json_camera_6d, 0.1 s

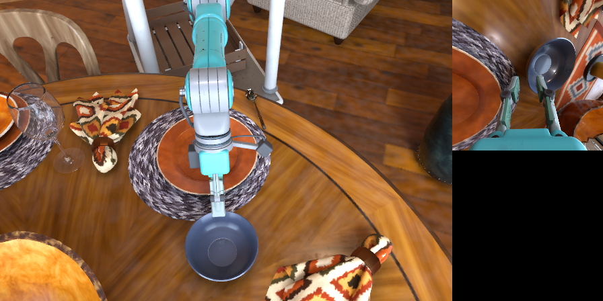R -16 103 720, 5 88 48, 3 48 -88, 33. Camera 710, -3 -59 -81
{"arm": {"position": [-0.016, 0.103, 0.720], "rotation": [0.998, -0.058, -0.001, 0.027, 0.477, -0.878], "gripper": 0.033}}

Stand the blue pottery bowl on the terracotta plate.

{"arm": {"position": [-0.014, 0.121, 0.730], "rotation": [0.998, -0.058, -0.001, 0.027, 0.485, -0.874], "gripper": 0.033}}
